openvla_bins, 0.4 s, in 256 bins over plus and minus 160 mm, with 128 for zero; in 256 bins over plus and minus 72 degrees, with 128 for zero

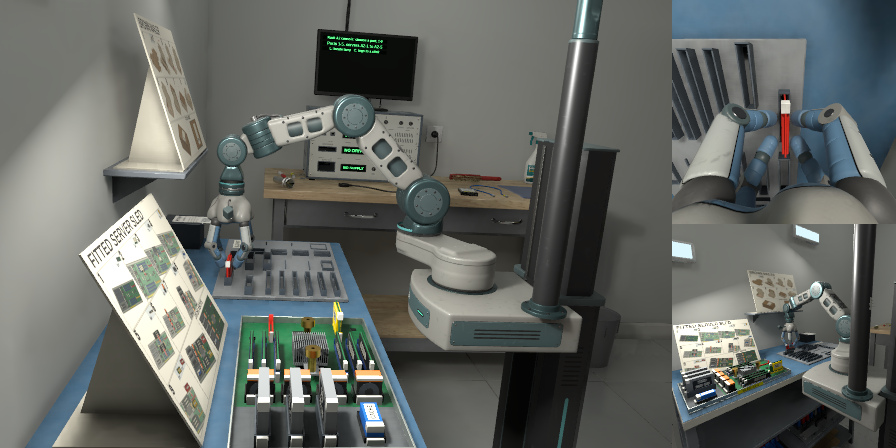R -255 83 1464, -6 97 22, -77 -19 61, 32, tips 0 -25 158, 26 0 158, 0 26 157, -26 0 157. Base. Camera 486, 7 -97 -22

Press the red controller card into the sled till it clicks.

128 128 128 128 128 128 40 128 132 128 123 128 128 128 124 128 133 128 128 128 128 128
